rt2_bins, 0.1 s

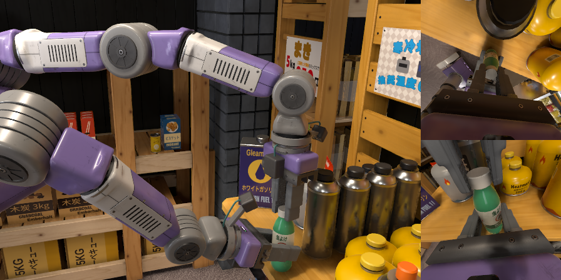R 650 199 47, 70 63 -34, 66 -75 0, 42. L 646 196 129, 0 0 -100, 76 -65 0, 25. Camera 715 -460 494, -30 89 -33, 95 32 1

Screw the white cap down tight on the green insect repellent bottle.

0 128 128 128 128 128 128 147 128 128 128 128 128 128 190
